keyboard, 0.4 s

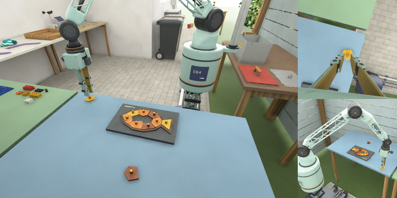R -369 480 765, 2 100 0, 16 0 99, 28. Base. Camera 546, 0 58 82, 100 1 0

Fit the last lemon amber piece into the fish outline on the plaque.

> a2 w2
